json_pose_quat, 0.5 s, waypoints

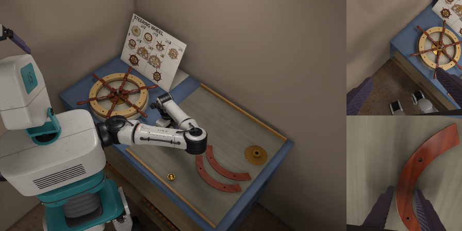R 110 -506 35, -19 -8 -98, 41 -91 0, 43. L 417 52 529, 27 -25 -93, -23 -95 19, 128. Base. Camera -639 -185 1311, 55 -24 -80, -39 -92 0
{"right": {"position": [0.110, -0.506, 0.035], "rotation": [0.021, 0.972, 0.210, -0.103], "gripper": 0.043}, "left": {"position": [0.417, 0.052, 0.529], "rotation": [0.111, 0.977, -0.102, 0.150], "gripper": 0.128}, "base": [0.000, 0.000, 0.000]}

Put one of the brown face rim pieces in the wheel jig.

{"right": {"position": [0.110, -0.506, 0.026], "rotation": [0.021, 0.971, 0.214, -0.103], "gripper": 0.003}}
